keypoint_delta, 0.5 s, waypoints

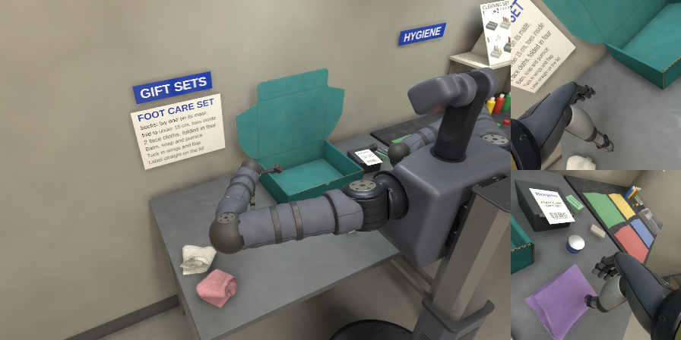R 528 909 1149, -5 100 -4, 68 6 73, 45, tips 15 17 124, 21 77 125, 4 77 125, -13 78 122, -28 80 110. L -55 846 1011, -1 100 0, 28 0 -96, 96, tips 15 13 123, 21 -106 124, 4 -106 125, -13 -107 121, -27 -101 104. Base. Camera 1809, -2 58 81, 100 3 0

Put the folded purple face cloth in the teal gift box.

R516555519466494508500505476t500500500i500500500m500500500r500500500l500500500 L500500500t500500500i500500500m500499499r500500500l499497498
